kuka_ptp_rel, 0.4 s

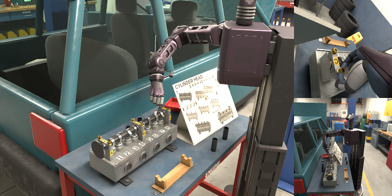R joints 77 46 -106 114 99 -41 -50, 365 -44 972, 3 3 -100, -27 96 2, 4, tips 14 25 91, 16 46 91, 5 37 56, -8 35 49, -18 34 45. Torso joints 789. Base. Camera 213 1143 1559, 16 -90 -41, -98 -18 2

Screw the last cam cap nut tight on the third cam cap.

PTP_REL {A1 0.89, A2 0.07, A3 -0.54, A4 1.14, A5 -0.20, A6 -1.71, A7 2.38}
GRIP(6.7)
SET_thumb({thumb_x -0.2, thumb_y -4.4, thumb_z 0.7})
SET_index({index_x -0.3, index_y 6.8, index_z 1.8})
